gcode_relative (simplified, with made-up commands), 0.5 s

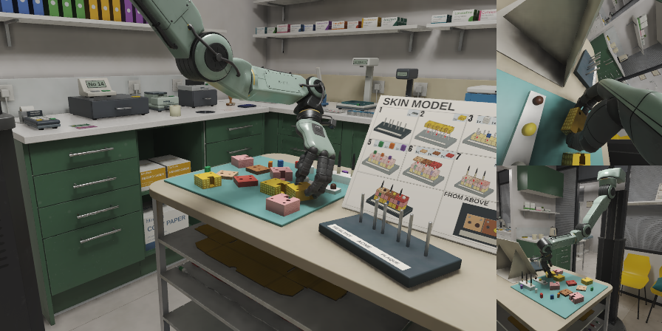R 550 -183 42, -30 16 -94, -48 -88 0, 51, tips 20 20 149, 31 90 150, 8 90 150, -13 48 77. Base. Camera -218 -681 347, 71 65 -27, 67 -74 1

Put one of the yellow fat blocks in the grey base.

G91 G1 X-14.4 Y-30.7 Z40.6 A0.1 B-0.3 C16.3 S36.1
M100 (thumb) 0.4 1.7 -0.3
M100 (index) -0.2 -2.3 -0.3
M100 (middle) 0.2 -1.7 0.0
M100 (ring) 0.0 1.1 -4.9
